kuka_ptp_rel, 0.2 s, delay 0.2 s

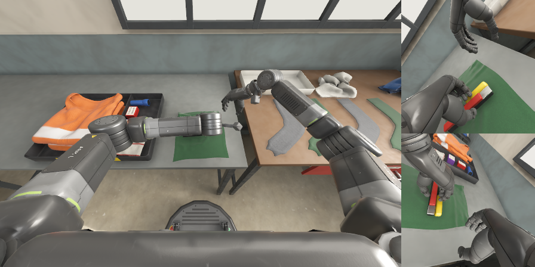R joints 64 36 -56 78 82 -67 -32, 570 -154 77, 0 0 -100, 47 88 0, 48, tips 15 15 124, 21 78 126, 4 78 125, -13 79 121, -28 81 109. L joints 69 11 -87 98 25 -94 81, 479 -24 37, 6 14 -99, -100 1 -6, 26, tips 15 -26 125, 21 -68 126, 3 -66 125, -12 -66 122, -28 -68 109. Torso joints 280. Base. Head 0 52. Camera 92 -1 560, 57 0 -82, 0 -100 0

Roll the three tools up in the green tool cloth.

R: GRIP(48.5)
L: PTP_REL {A1 0.25, A2 -0.02, A3 0.47, A4 0.01, A5 0.82, A6 -0.33, A7 -0.46}
L: GRIP(24.2)
